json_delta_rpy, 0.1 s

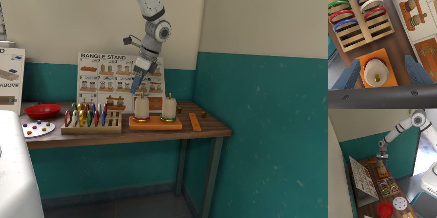R 538 290 161, -14 35 -92, 72 68 15, 77. Base. Camera 164 -291 302, 64 70 -32, 75 -66 7

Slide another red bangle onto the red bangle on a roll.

{"arm": {"position": {"x": -12.0, "y": 13.9, "z": -2.3}, "rotation": {"roll": -3.0, "pitch": -2.4, "yaw": 1.6}}}
